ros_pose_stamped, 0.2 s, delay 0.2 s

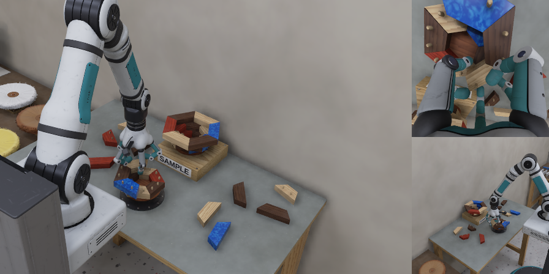R 474 111 90, 0 0 -100, 56 83 0, 63, tips 0 -37 150, 26 -8 108, 24 34 149, -23 33 147, -25 -9 108. Base. Camera -457 -633 1048, 72 38 -58, 52 -85 8
pose: {position: {x: 0.4740, y: 0.1107, z: 0.0897}, orientation: {x: 0.292, y: 0.956, z: -0.001, w: 0.003}}
gripper: {position: 0.0629}
thumb: {thumb_x: 0.0000, thumb_y: -0.0369, thumb_z: 0.1499}
index: {index_x: 0.0257, index_y: -0.0081, index_z: 0.1082}
middle: {middle_x: 0.0242, middle_y: 0.0336, middle_z: 0.1485}
ring: {ring_x: -0.0233, ring_y: 0.0325, ring_z: 0.1474}
little: {little_x: -0.0253, little_y: -0.0086, little_z: 0.1083}
base: {forward: 0.0000, left: 0.0000, turn_left: 0.000}

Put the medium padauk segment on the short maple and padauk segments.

pose: {position: {x: 0.4739, y: 0.1113, z: 0.1125}, orientation: {x: 0.294, y: 0.956, z: -0.001, w: 0.003}}
gripper: {position: 0.0616}
thumb: {thumb_x: 0.0000, thumb_y: -0.0386, thumb_z: 0.1465}
index: {index_x: 0.0258, index_y: -0.0081, index_z: 0.1081}
middle: {middle_x: 0.0229, middle_y: 0.0310, middle_z: 0.1469}
ring: {ring_x: -0.0230, ring_y: 0.0321, ring_z: 0.1470}
little: {little_x: -0.0258, little_y: -0.0087, little_z: 0.1085}
base: {forward: 0.0000, left: 0.0001, turn_left: 0.000}
